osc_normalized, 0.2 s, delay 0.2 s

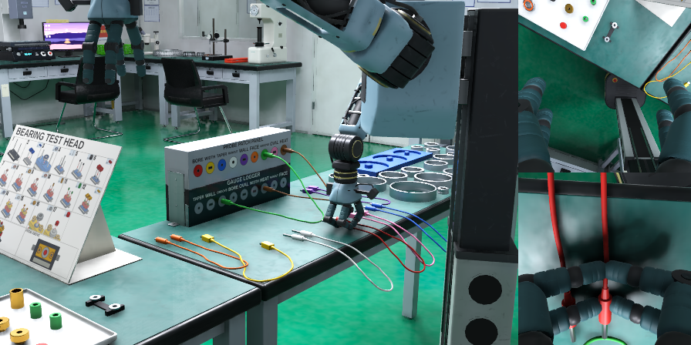R 173 -363 -9, -2 1 -100, 43 90 0, 0, tips 19 -5 108, 19 6 108, -19 11 107, -19 -10 105. L 522 228 442, 0 0 -100, 0 -100 0, 112, tips 19 66 131, 19 -66 131, -19 -66 131, -19 66 131. Base. Camera 69 1251 538, 19 -95 -24, -98 -20 0

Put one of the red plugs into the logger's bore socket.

[0.010, 0.000, 0.267, -0.005, 0.001, 0.016, 1.00, 0.000, 0.000, 0.000, 0.000, 0.000, 0.000, 0.000, 0.000, 0.000, 0.000, 0.001, -0.006, 0.000, -0.003, 0.001, 0.000, 0.000, 0.000, -1.00, 0.000, 0.000, 0.000, 0.000, 0.000, 0.000, 0.000, 0.000, 0.000, 0.000, 0.000, 0.000, 0.000, 0.000, 0.000]
